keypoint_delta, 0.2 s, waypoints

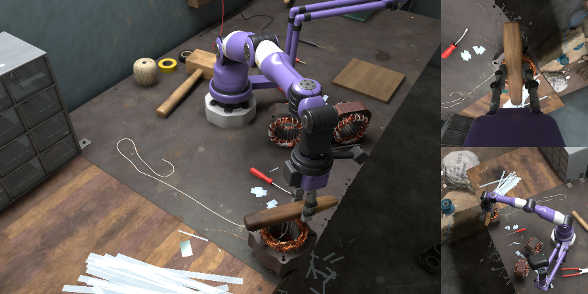R 153 580 440, 1 100 -4, 29 -4 -96, 28. Camera 709, 0 69 72, 100 0 0

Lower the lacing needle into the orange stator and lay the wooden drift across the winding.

R500506500508499473492501527
